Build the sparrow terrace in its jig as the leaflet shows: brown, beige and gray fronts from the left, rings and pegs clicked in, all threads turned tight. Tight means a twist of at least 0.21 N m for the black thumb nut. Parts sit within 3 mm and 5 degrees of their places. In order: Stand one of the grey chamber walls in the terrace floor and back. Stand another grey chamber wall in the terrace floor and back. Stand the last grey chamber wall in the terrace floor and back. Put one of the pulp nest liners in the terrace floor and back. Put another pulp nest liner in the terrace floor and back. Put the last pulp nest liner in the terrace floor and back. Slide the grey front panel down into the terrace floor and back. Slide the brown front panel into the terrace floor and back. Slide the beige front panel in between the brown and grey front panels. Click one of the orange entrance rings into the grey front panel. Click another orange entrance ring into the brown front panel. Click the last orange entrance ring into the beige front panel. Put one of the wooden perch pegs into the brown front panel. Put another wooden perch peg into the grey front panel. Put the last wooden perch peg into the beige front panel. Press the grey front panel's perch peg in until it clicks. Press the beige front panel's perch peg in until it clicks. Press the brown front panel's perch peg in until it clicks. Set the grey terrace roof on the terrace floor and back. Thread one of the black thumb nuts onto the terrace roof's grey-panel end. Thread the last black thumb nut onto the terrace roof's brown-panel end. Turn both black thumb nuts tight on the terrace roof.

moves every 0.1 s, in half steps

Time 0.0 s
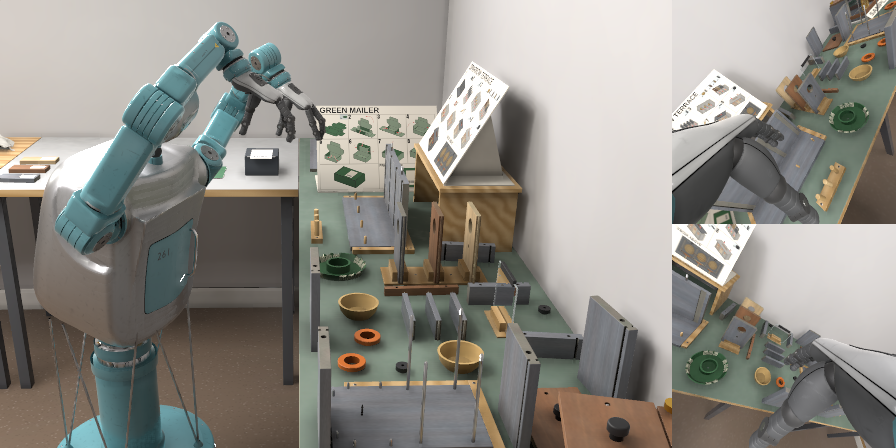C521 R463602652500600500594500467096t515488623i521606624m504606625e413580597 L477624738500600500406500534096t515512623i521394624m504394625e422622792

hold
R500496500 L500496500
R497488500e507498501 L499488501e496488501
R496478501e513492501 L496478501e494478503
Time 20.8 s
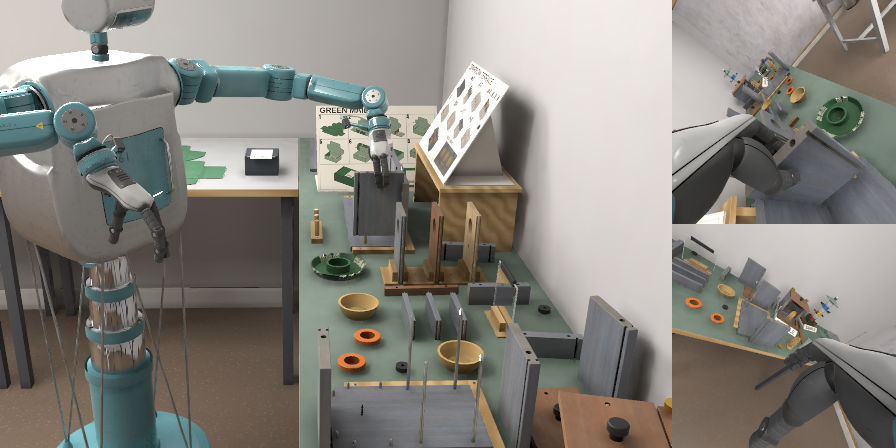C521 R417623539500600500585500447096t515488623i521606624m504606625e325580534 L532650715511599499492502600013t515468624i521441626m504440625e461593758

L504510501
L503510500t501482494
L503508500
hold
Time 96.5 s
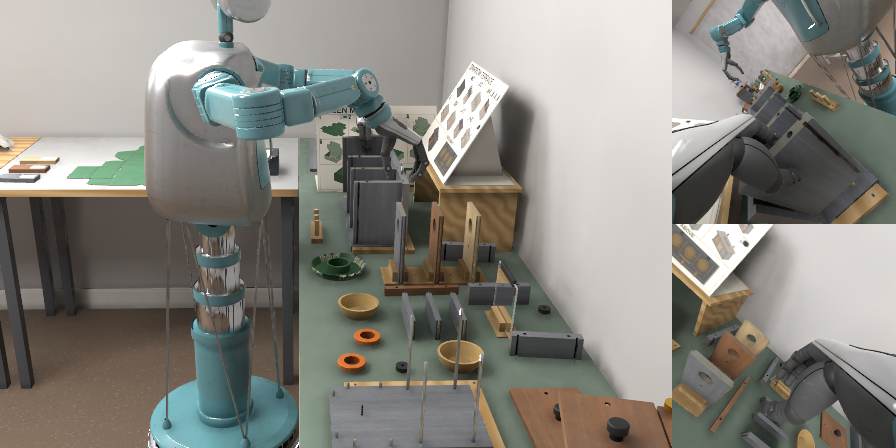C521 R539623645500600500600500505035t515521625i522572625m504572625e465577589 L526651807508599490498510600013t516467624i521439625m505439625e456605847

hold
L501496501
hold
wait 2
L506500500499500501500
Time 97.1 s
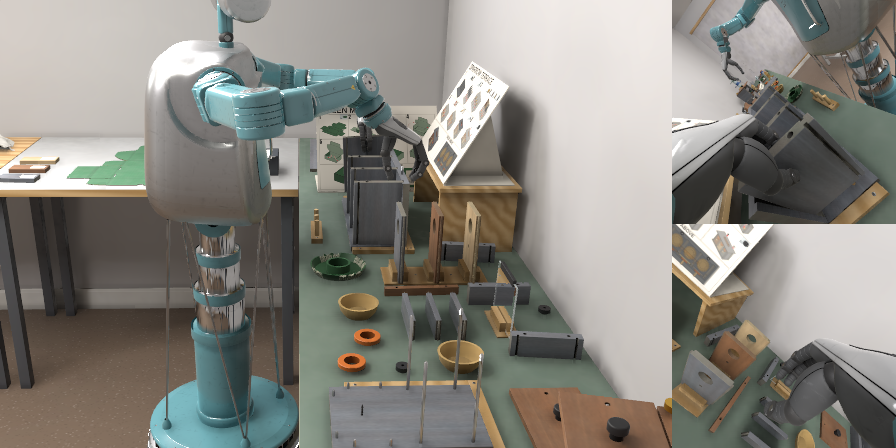C521 R539623645500600500600500505035t515521625i522572625m504572625e465577589 L526651807508599490498510600013t516467624i521440625m505439625e456605846

L510502501497498506500
L511506500
L508508500499498504500
L506510500
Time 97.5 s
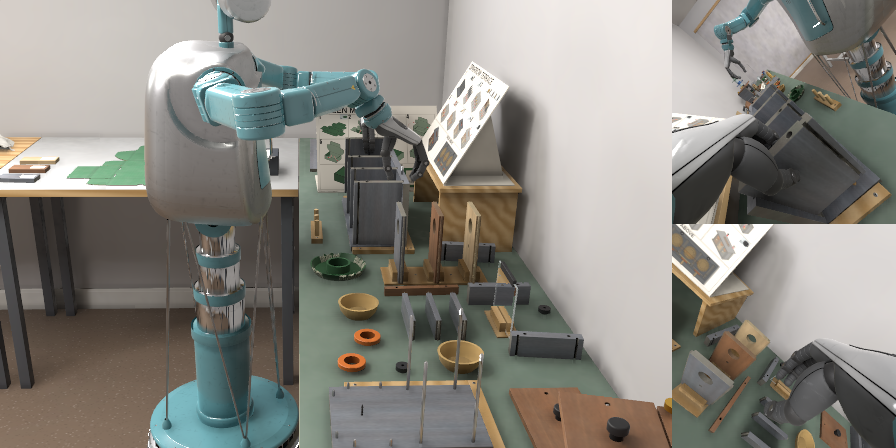C521 R539623645500600500600500505035t515521625i522572625m504572625e465577589 L528653808504599489497511599013t516467624i521440625m505439625e459607845

L504512501
hold
L503504500
hold
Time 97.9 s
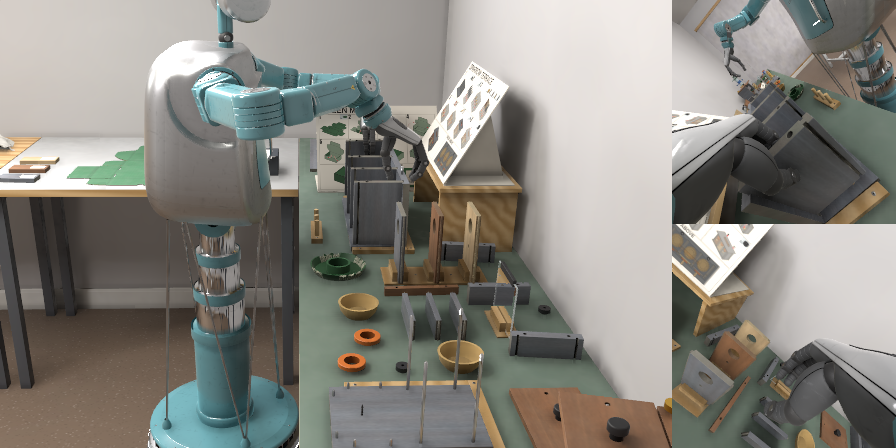C521 R539623645500600500600500505035t515521625i522572625m504572625e465577589 L528655808504599489497511599013t516467624i521440625m505439625e459608844

hold
hold
L500504500500500500500
L500512500
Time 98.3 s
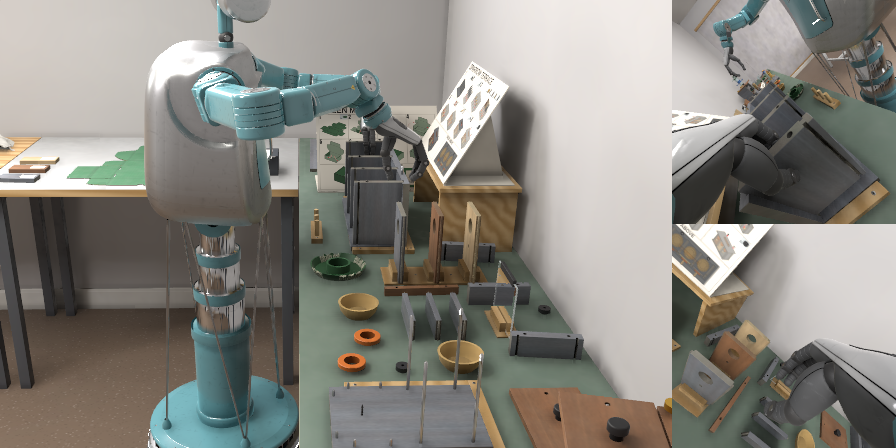C521 R539623645500600500600500505035t515521625i522572625m504572625e465577589 L528656808504599489497511599013t516467624i521440625m505439625e459608844

L500518500500500503500
L500518500
hold
L500502500
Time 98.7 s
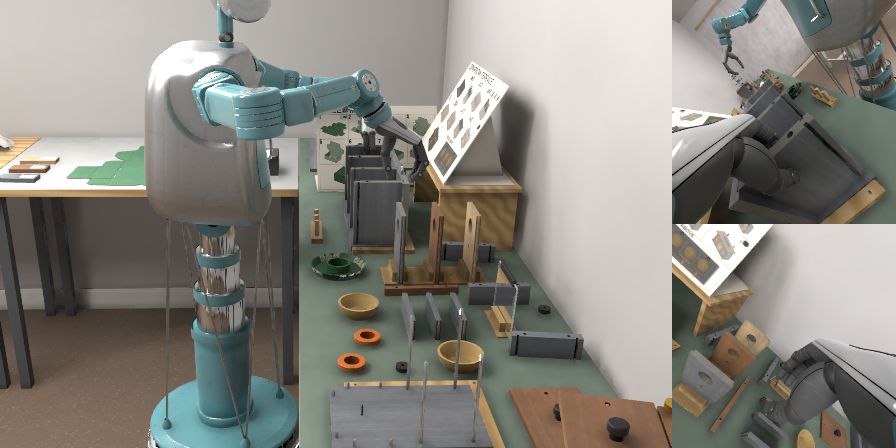C521 R539623645500600500600500505035t515521625i522572625m504572625e465577589 L528659808503599489496512599013t516467624i521440625m505439625e460610843

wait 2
L499502499t501491497i499506498m500503499
Lt500501500i500501500m500501500
Li500499500m500499500
Lt500501500i500498500m500498500
Lt500501500i500497500m500497500
Lt500502500i500497500m500497500
Lt500509500i500492500m500491500
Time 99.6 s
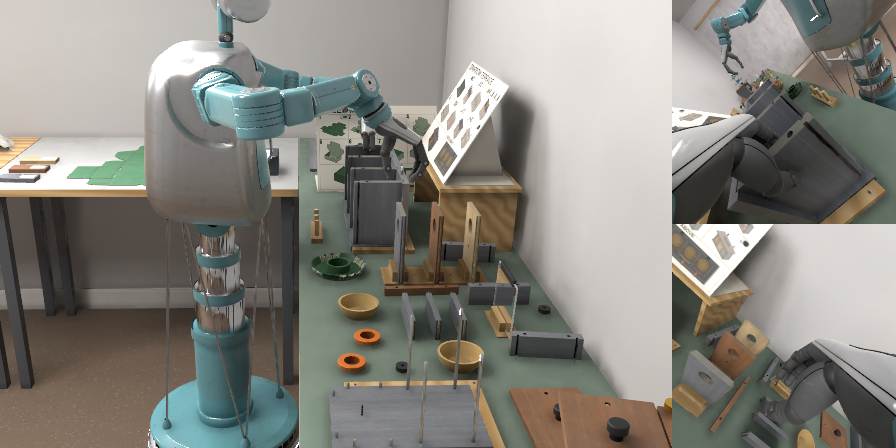C521 R539623645500600500600500505035t515521625i522572625m504572625e465577589 L528659808503599489496511599019t516470624i521436625m505436625e460610843

Lt500508500i500492500
hold
hold
hold
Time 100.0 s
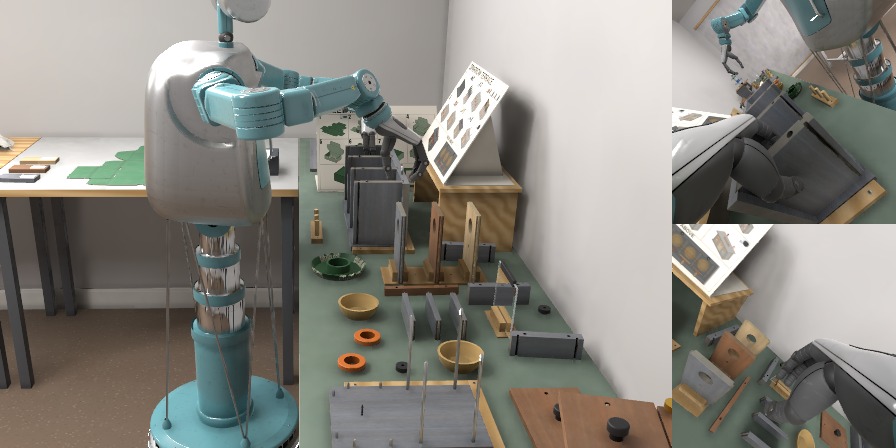C521 R539623645500600500600500505035t515521625i522572625m504572625e465577589 L528659807503599489496511599034t516478624i521429625m505428625e460610843

hold
hold
hold
hold
hold
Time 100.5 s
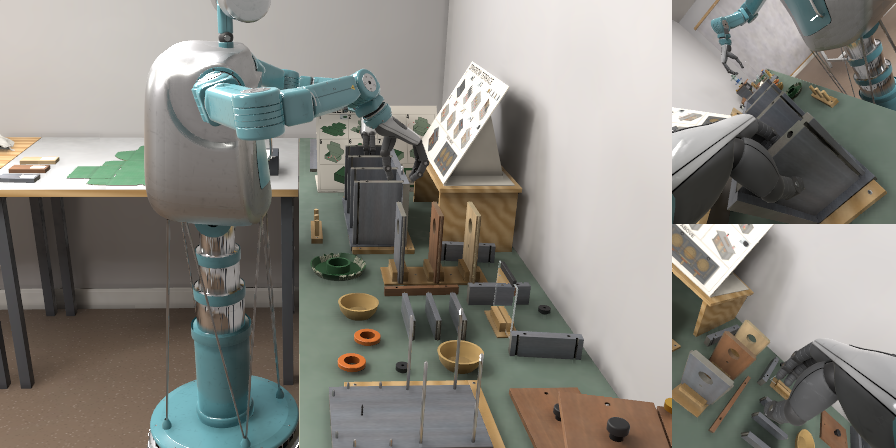C521 R539623645500600500600500505035t515521625i522572625m504572625e465577589 L528659807503599489496511599035t516478624i521429625m505428625e460610843

L500484500
L500460500
L501432501e501470510
L500410500
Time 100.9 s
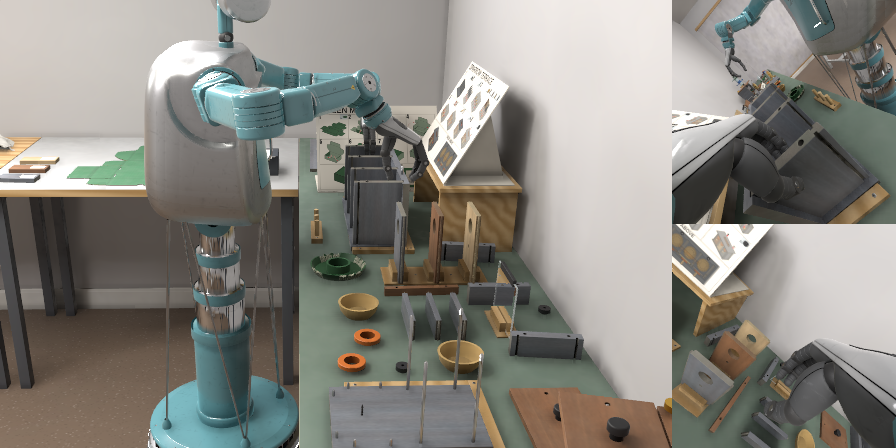C521 R539623645500600500600500505035t515521625i522572625m504572625e465577589 L528652808503599489496511599035t516478624i521429625m505428625e460607844

L501408513500490503500
L506422534500472503500
L510442552500456503500
L511456562500448506500
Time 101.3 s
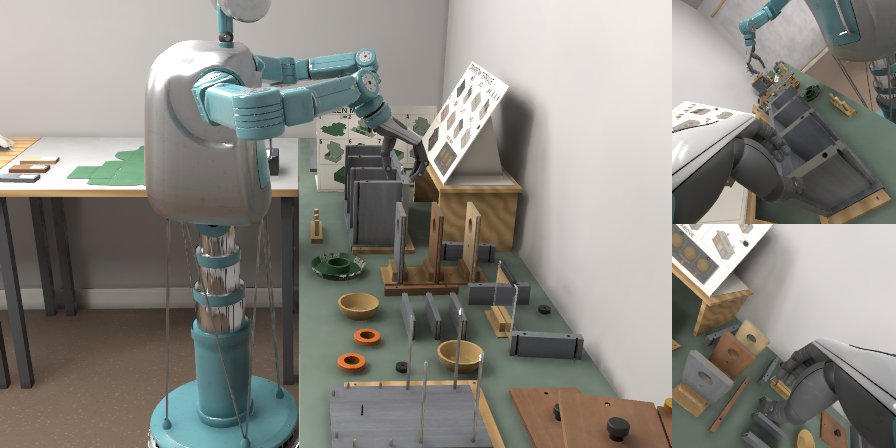C521 R539623644500600500600500505035t515521625i522572625m504572625e465577589 L529635814503599490479511597035t516478624i521428625m505428625e457600848

L511464565500444506500
L513464566500442506500
L513464566501442504500
L513466566501444504500
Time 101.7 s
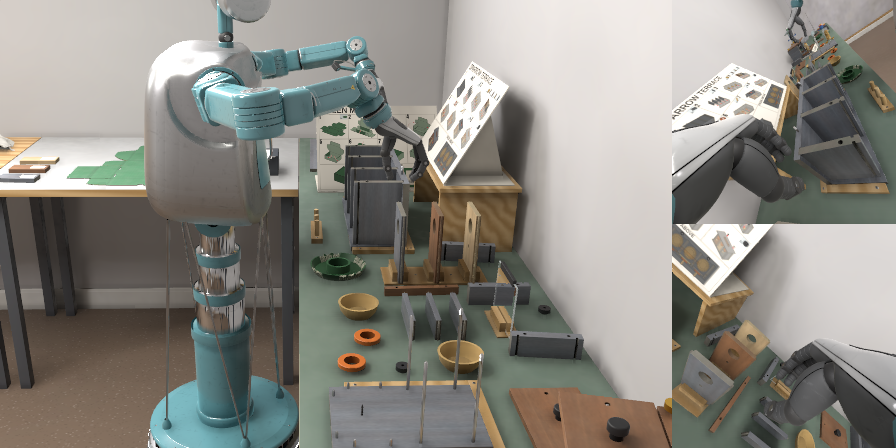C521 R539623645500600500600500505035t515521625i522572625m504572625e465577589 L532627828503600491441509580035t516478624i521429625m505428625e449594851

L513466564501444504500
L514464565500444506500
L513464566501442507500
L511466565503442506500
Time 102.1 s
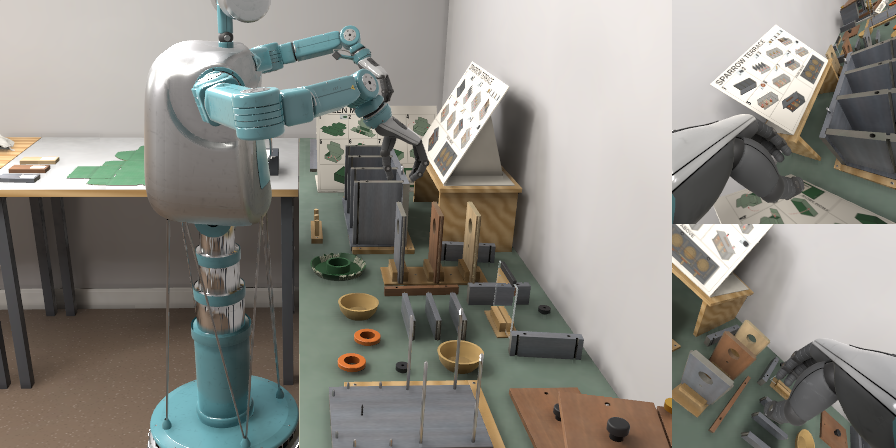C521 R539623644500600500600500505035t515521625i522572625m504572625e465577589 L534621840502600492416506554035t516478624i521429625m505428625e445590852

L507470564501444504500
L500474565501444504500
L494480565501442504500
L487486564503442503500
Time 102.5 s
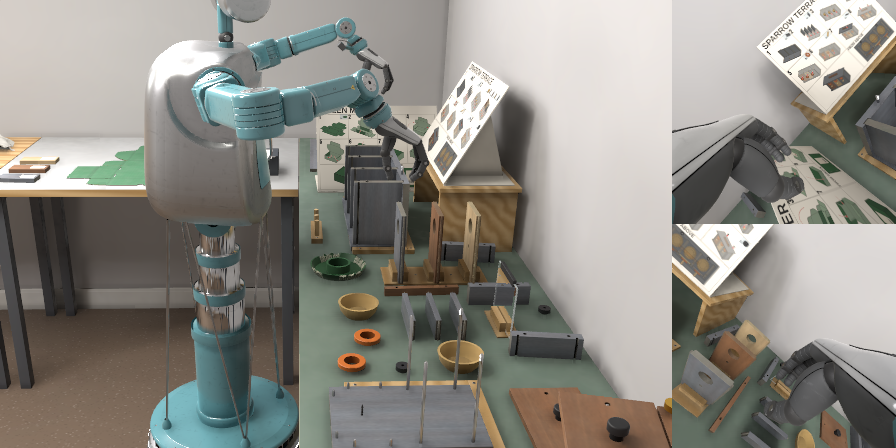C521 R539623645500600500600500505035t515521625i522572625m504572625e465577589 L535614855501600494400502510035t516478624i521428625m505428625e443587853

L479492564503444503500
L473498564501444501500
L470500564501442501500
L470502564501442501500
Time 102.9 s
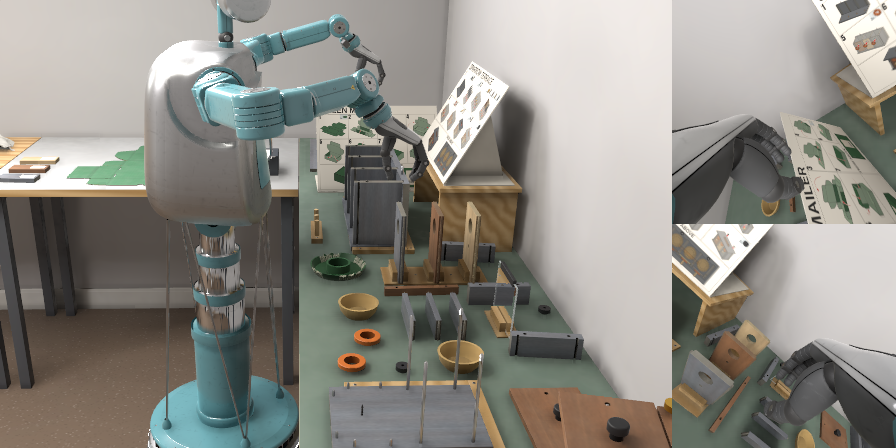C521 R539623645500600500600500505035t515521625i522572625m504572625e465577589 L530613869502600496405500469035t516478624i521429625m505428625e436583854

L470500564503442503500
L470500564503444503500
L470500564501444501500
L470502564501442501500
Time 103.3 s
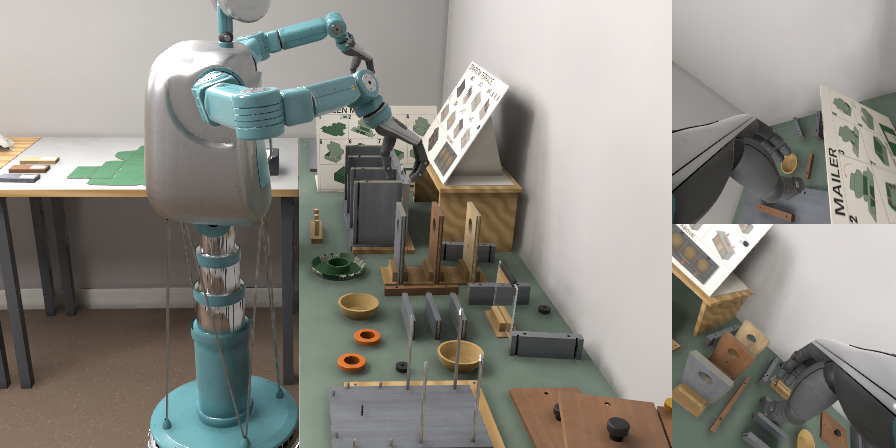C521 R539623644500600500600500505035t515521625i522572625m504572625e465577589 L524613881502600498422500437035t516478624i521429625m505428625e434582854

L470502561501442504500
L472500559501444504500
L474500554503452503500
L480500542501462501500
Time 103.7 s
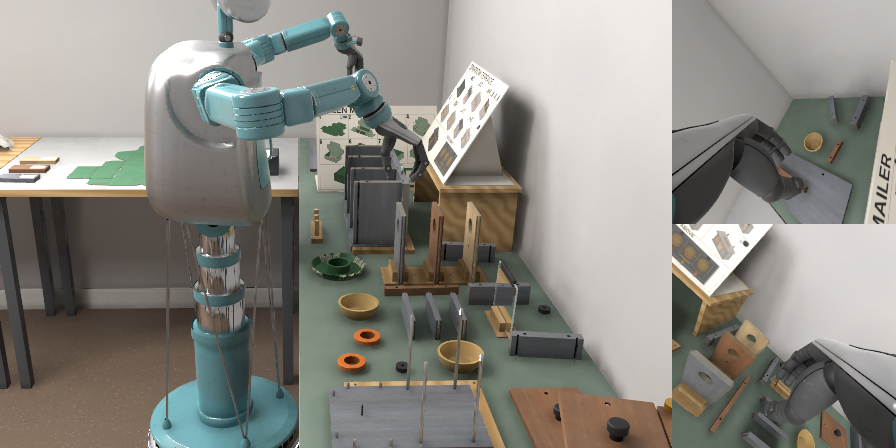C521 R539623645500600500600500505035t515521625i522572625m504572625e465577589 L517613895500600499458499409035t516478624i521428625m505428625e438585854

L487500527501476501500
hold
hold
hold
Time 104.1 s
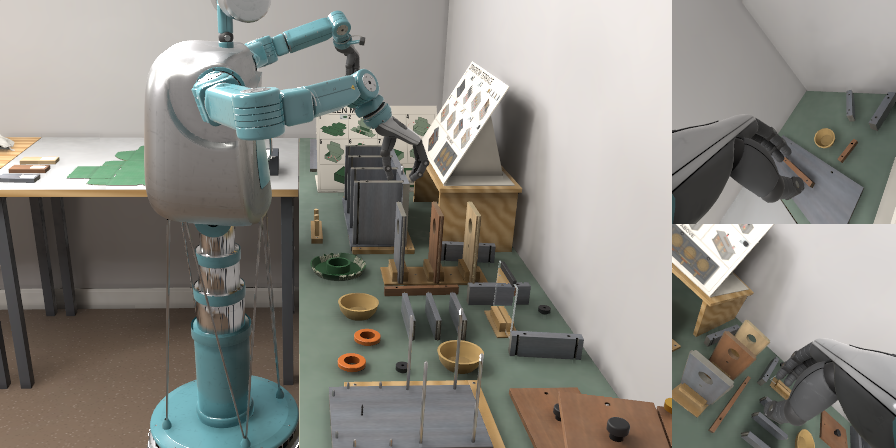C521 R539623645500600500600500505035t515521625i522572625m504572625e465577589 L515613899500600499468499405035t516478624i521429625m505428625e441586853

hold
hold
L501502501
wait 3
L508516494501502499500t500495500i500504500m500504500
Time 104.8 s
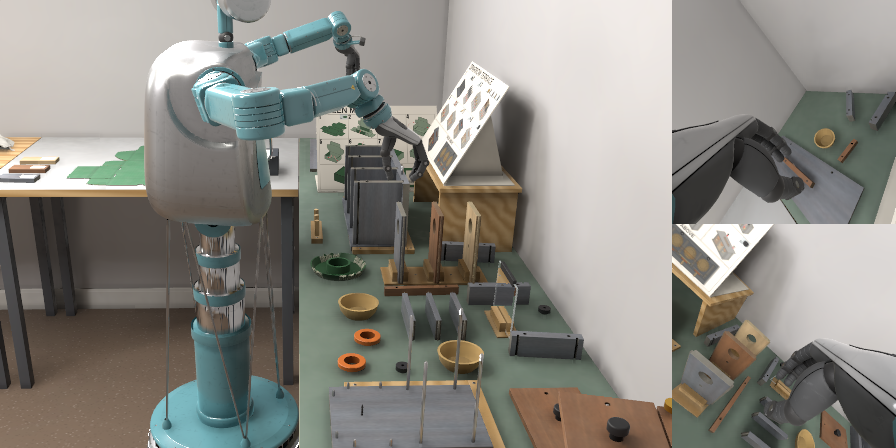C521 R539623645500600500600500505035t515521625i522572625m504572625e465577589 L516614899500600500468500405035t516478624i521429625m505428625e441586853

L518536487504506496500
L527550482507510496500i500504500m500504500
L531556480507512496500t500497500m499500500
L527550482507510496500t500492498i500505499m500502499
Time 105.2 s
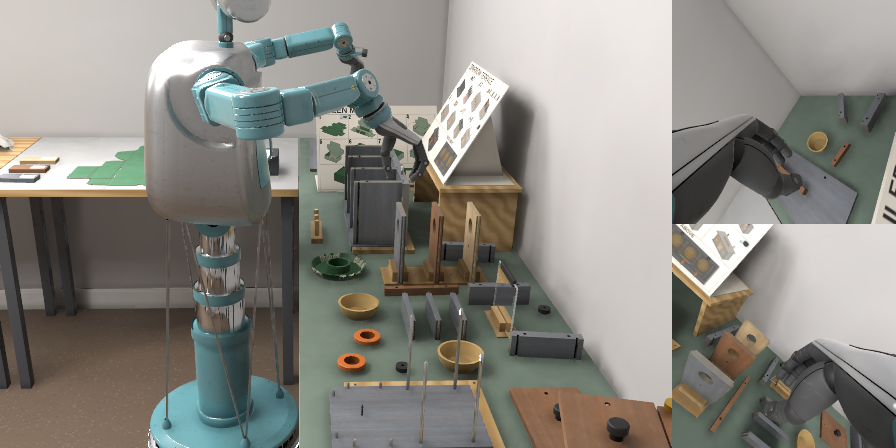C521 R539623645500600500600500505035t515521625i522572625m504572625e465577589 L520621896502600503463504407026t516474624i521433625m505432625e439587853

L518536487506508497500t500499500i500501500m500501500
L508518494t500493498i500505499m500503499
Lt499502501i500499501m500499501
Lt499503501m500500501
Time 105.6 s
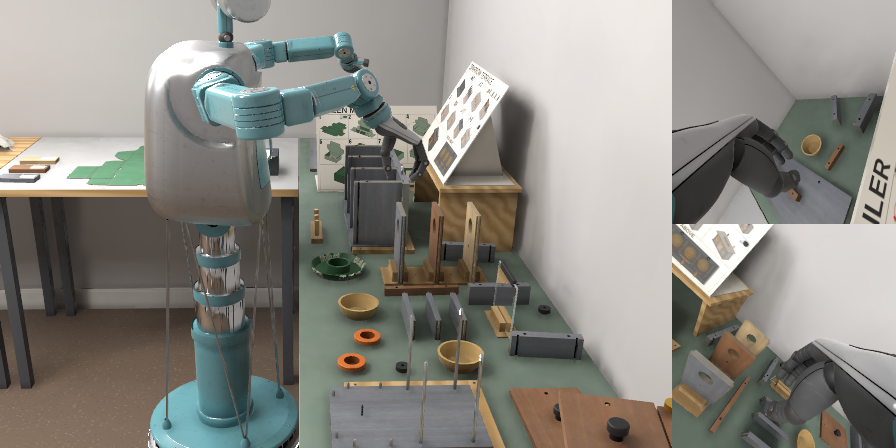C521 R539623645500600500600500505035t515521625i522572625m504572625e465577589 L523628894504600506459507409018t516468623i521437625m504434624e439587853

Li500497501
L500500500
Lt500501500 B499503500
B498513500
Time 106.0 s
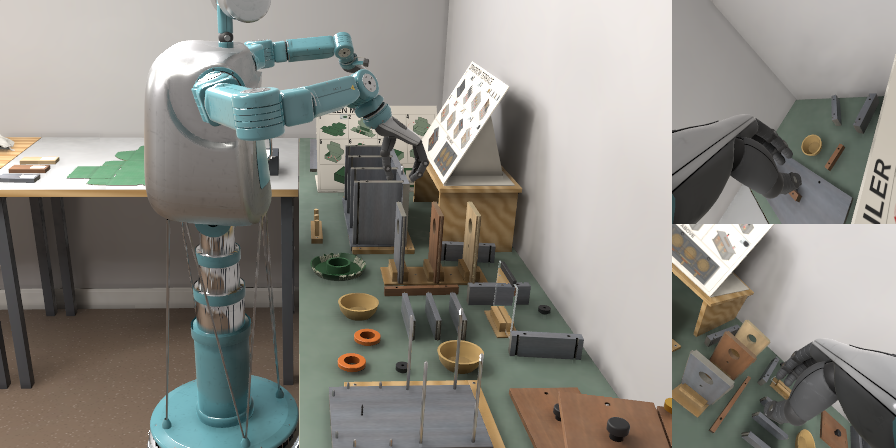C521 R539623645500600500600500505035t515521625i522572625m504572625e465577589 L523628895504600506459507409024t515472624i521434626m504433626e439587854

B496527501
B493541501
B491550501
L499502504 B491556501
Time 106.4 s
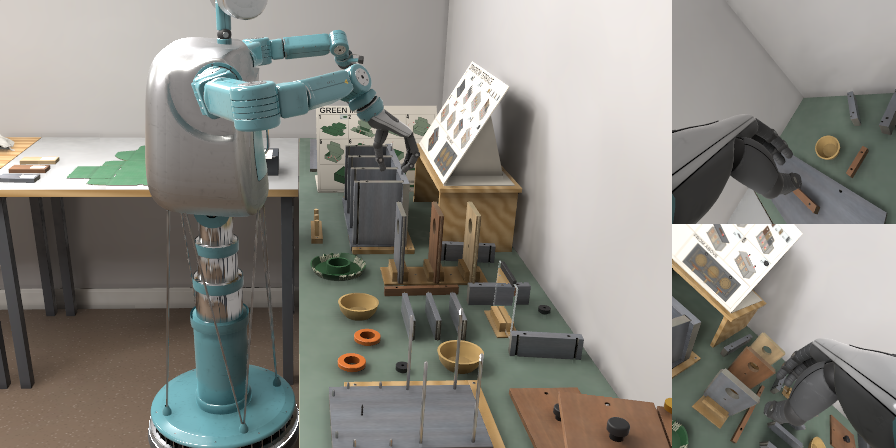C521 R535623665500600500600500505035t515521625i522572625m504572625e462577605 L519628914504600506459507409024t515472624i521434626m504433626e435587870

B491558501
B491556501
B492549502
B493540501
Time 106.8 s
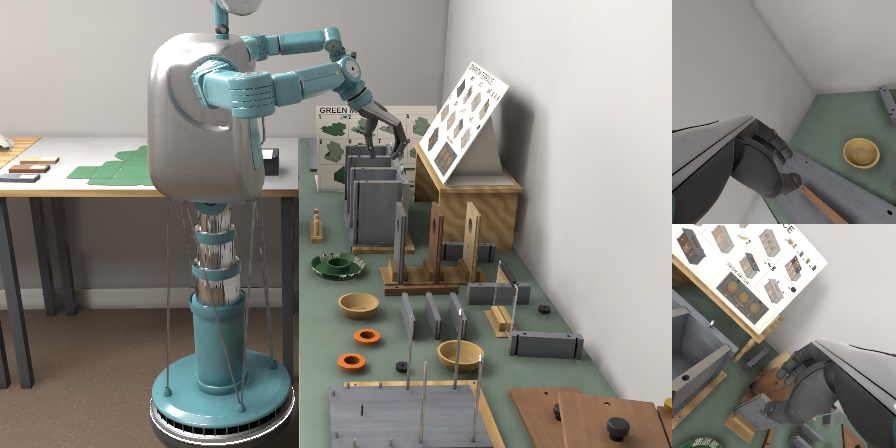C521 R531622689500600500600500505035t515521625i522572625m504572625e457577630 L513628939504600506459507409024t515472624i521434626m504433626e430587894

B495528501
B498514500
hold
hold
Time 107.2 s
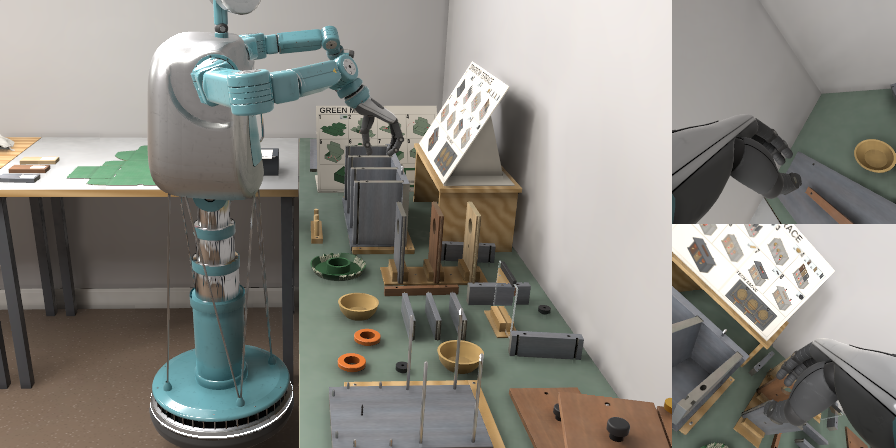C521 R530623694500600500600500505035t515521625i522572625m504572625e456577638 L512628944504600506459507409024t515472624i521434626m504433626e428587902

hold
hold
hold
hold
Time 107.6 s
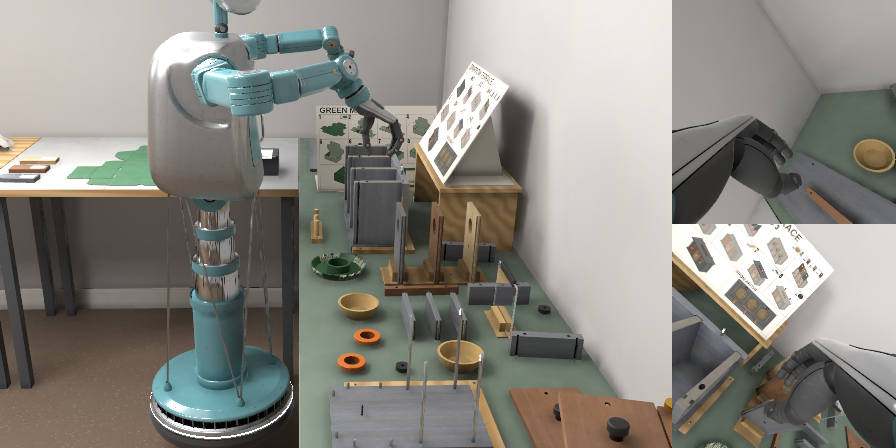C521 R530623694500600500600500505035t515521625i522572625m504572625e456577638 L512628943504600506459507409024t515472624i521434626m504433626e428587902

hold
L510522493501504499500
L523548486506508497500
L533570479508514494500
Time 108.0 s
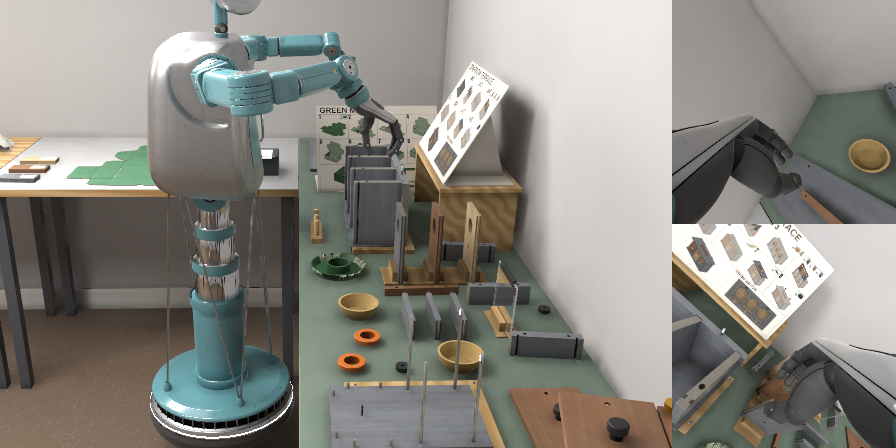C521 R530623694500600500600500505035t515521625i522572625m504572625e456577638 L514633942505600508457509410024t515472624i521434626m504433626e429589902

L540582475510516493500
L542588472511516494500
L545590472511518494500
L544592473510518493500
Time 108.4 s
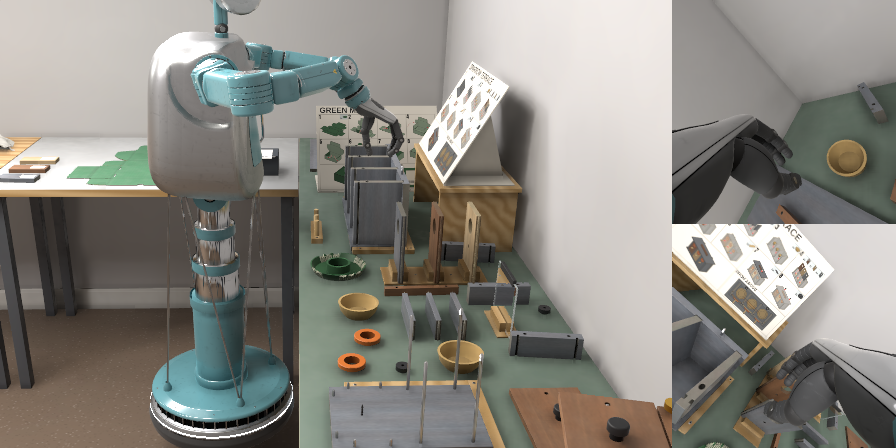C521 R530623694500600500600500505035t515521625i522572625m504572625e456577638 L523650937510598514447518417024t515472624i521434626m504433626e433596901

L544590473510518493500
L542588472510516493500
L540584475510516493500
L533568479508514494500
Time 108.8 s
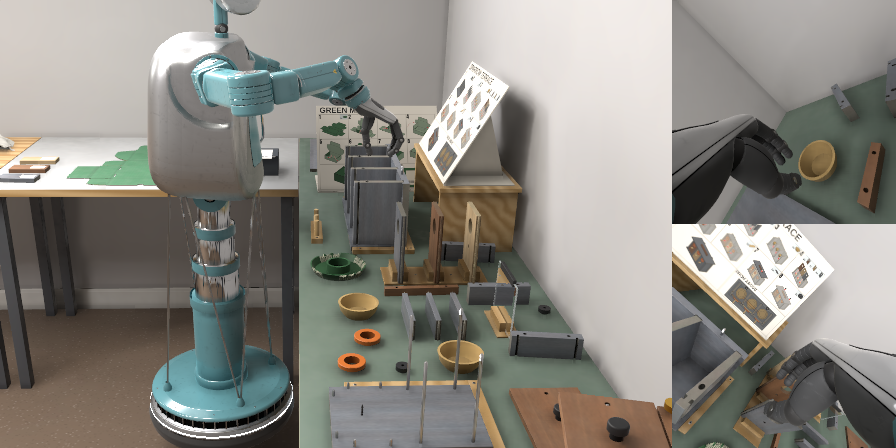C521 R530623694500600500600500505035t515521625i522572625m504572625e456577638 L533671931518596520437527427024t515472624i521434626m504433626e439607896

L523550486507510496500
L513526493
hold
hold
hold
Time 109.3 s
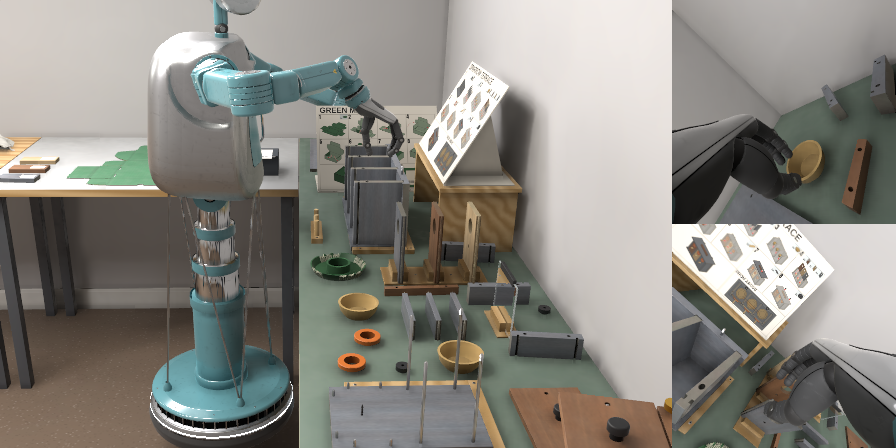C521 R530623694500600500600500505035t515521625i522572625m504572625e456577638 L536676929520596522436529429024t515472624i521434626m504433626e442612894

hold
L506522506
L511546511
L514562514
L516562516e540532466
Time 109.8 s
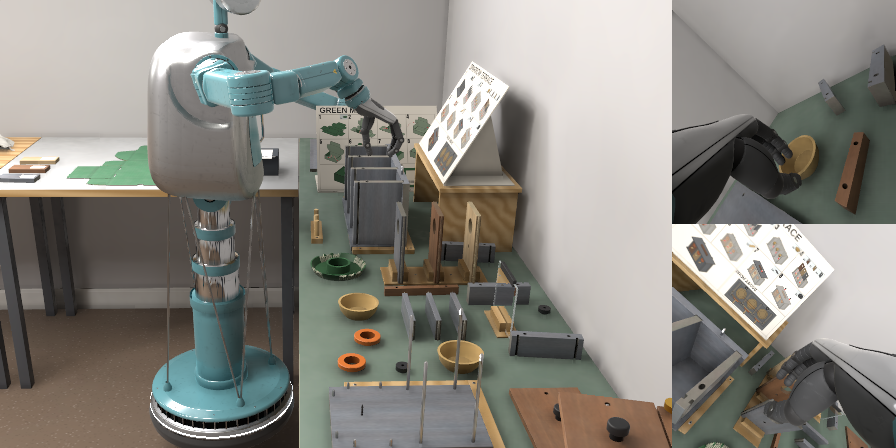C521 R530623694500600500600500505035t515521625i522572625m504572625e456577638 L538684931520596521435529429024t515472624i521434626m504433626e446617890

L513554513e538526468
L508538508503500500500e531520472
L504522504
hold
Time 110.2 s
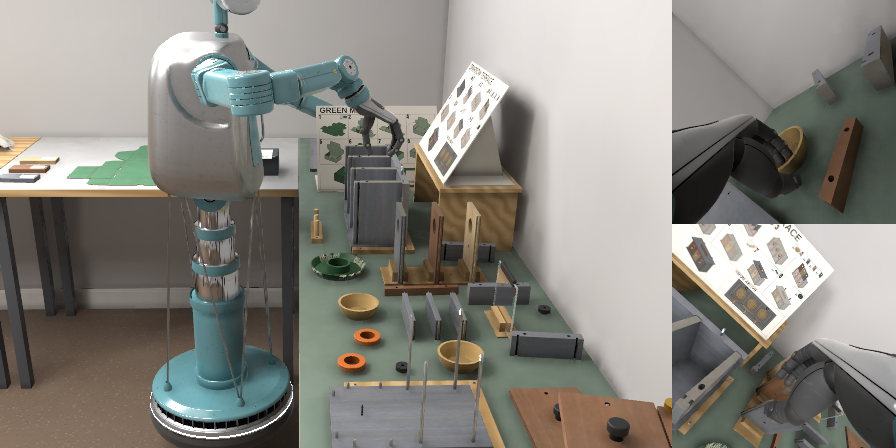C521 R530623694500600500600500505035t515521625i522572625m504572625e456577638 L540692933520595522435530430024t515472624i521434626m504433626e453621884

hold
hold
Lt500495500i500506500m500506500
hold
Lt500495500i500507500m500506500
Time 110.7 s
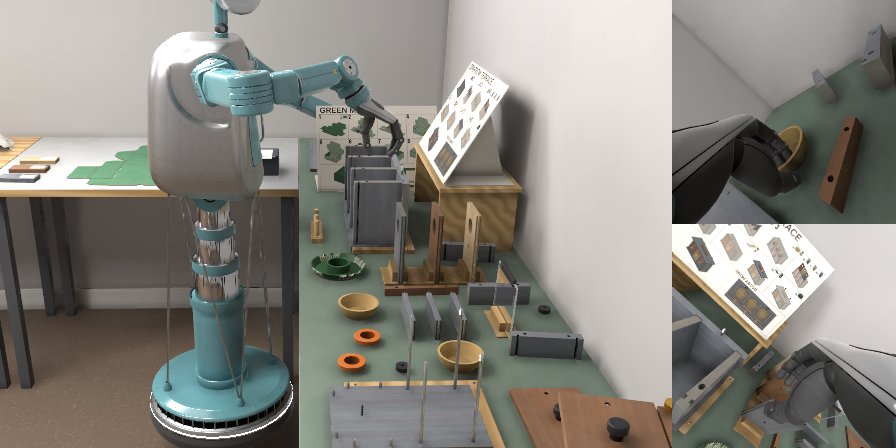C521 R530623694500600500600500505035t515521625i522572625m504572625e456577638 L540692933520595522435530430017t515469624i521438626m504438626e453622884

Lt500496500i500507500m500506500
Lt500496500i500507500m500506500
Lt500496500i500507499m500506499
Lt500496500i500506499m500506499
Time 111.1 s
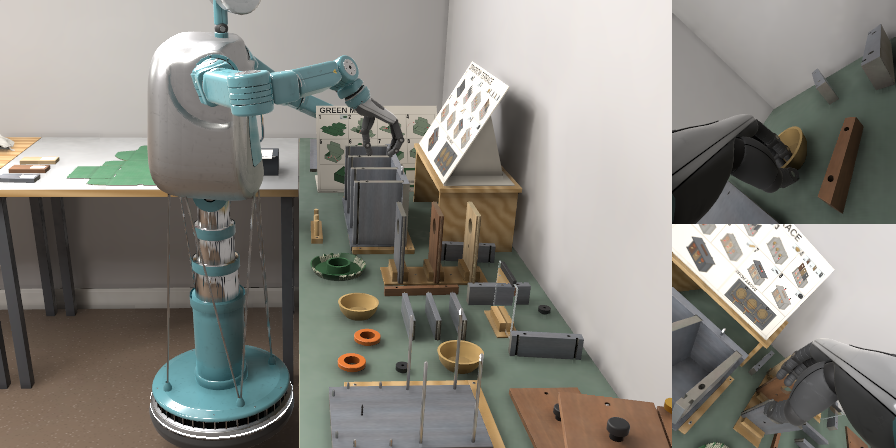C521 R530623694500600500600500505035t515521625i522572625m504572625e456577638 L540692933520595522435530430005t515465624i521445626m504444626e453622884

Lt500499499i500502499m500501499
Lt501495498i500504499m500501499
Lt501492497i499504498
L500486500m500502499
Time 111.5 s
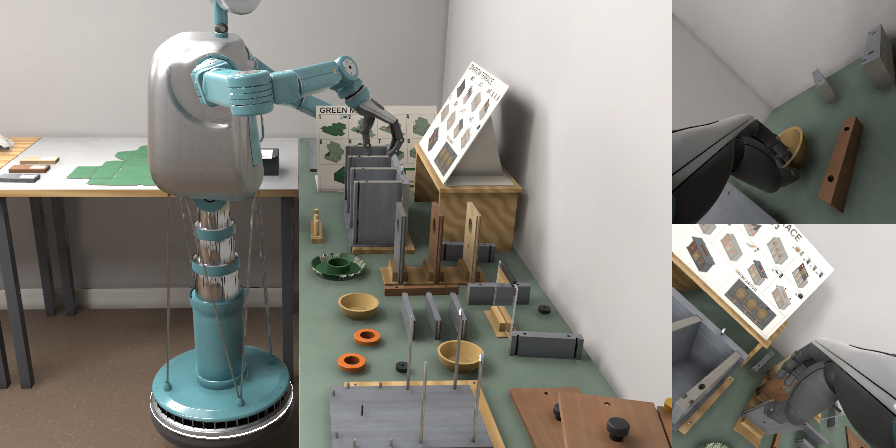C521 R530623694500600500600500505035t515521625i522572625m504572625e456577638 L540692933520595522435530430004t515464624i521447626m504445625e453622884

L500460500
L499434501t500494498
L499414501t500494499
L500416500
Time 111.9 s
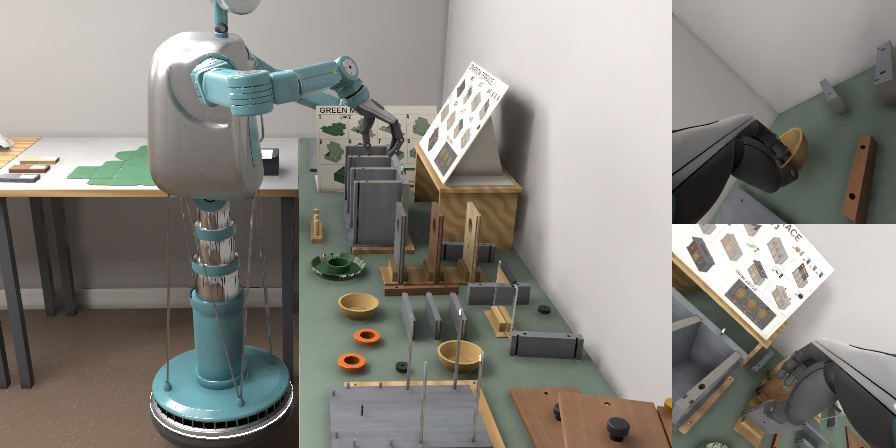C521 R530623694500600500600500505035t515521625i522572625m504572625e456577638 L540680933520595523436530430003t515464624i521447625m504445625e448615890

L501430499
L501456499
L500480500
hold
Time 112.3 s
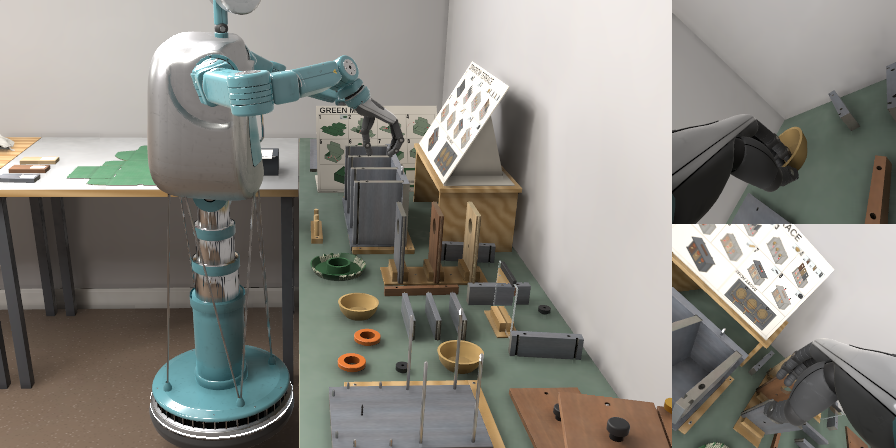C521 R530623694500600500600500505035t515521625i522572625m504572625e456577638 L540670933520595522435530430003t515464624i521447625m504445625e445611893

hold
hold
B496500500
B486500500
B472500500
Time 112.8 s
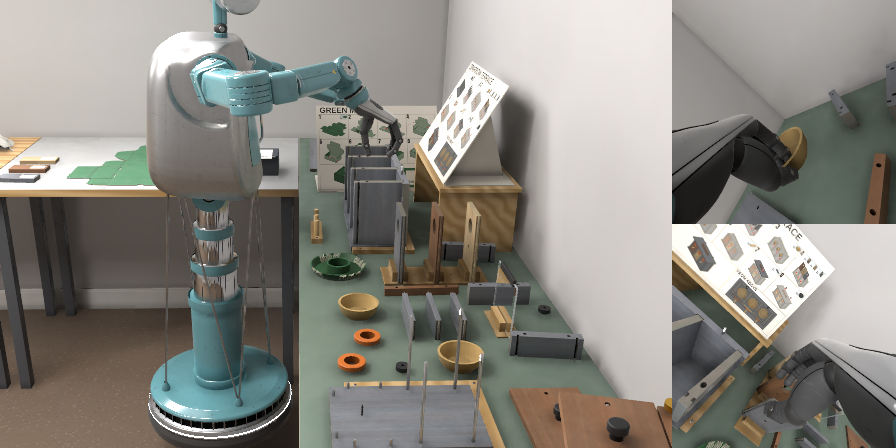C521 R528623694500600500600500505035t515521625i522572625m504572625e453577638 L538670933519596522435530430003t515464624i521447625m504445625e443611893

B458500500
B448500500
B443500500
B443500500
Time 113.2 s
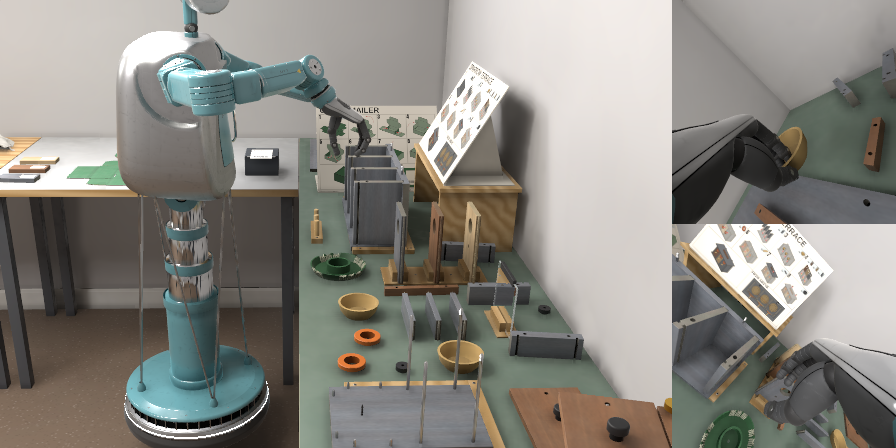C521 R506623693500600500600500505035t515521625i522572625m504572625e432577637 L516670932520595522435530430003t515464624i521447625m504445625e421611892

B447500500
B455500500
B467500500
B481500500
